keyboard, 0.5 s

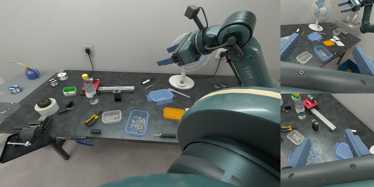R 96 165 418, -57 52 63, 55 -32 77, 70. L -364 189 187, 80 7 59, 60 -7 -80, 110. Camera 560, 0 64 77, 100 0 0

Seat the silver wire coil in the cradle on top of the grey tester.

R> d4 f106 w50 k5 q5 x42
